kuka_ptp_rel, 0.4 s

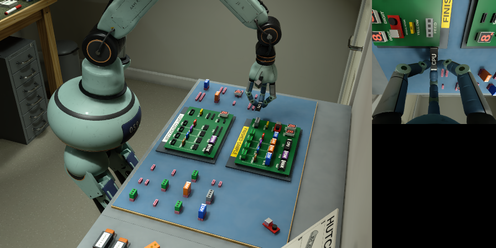R joints -12 27 98 -2 47 -137, 487 110 939, 0 0 -100, -87 48 0, 14, tips 0 -15 146, 12 8 147, -13 7 146. Torso joints 269. Base. Camera 677 -1129 1684, -29 78 -56, 94 35 1

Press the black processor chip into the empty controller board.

PTP_REL {A1 7.64, A2 -7.35, A3 13.85, A4 1.26, A5 -6.71, A6 -8.33}
GRIP(0.1)
SET_index({index_x 0.2, index_y -1.4, index_z 0.3})
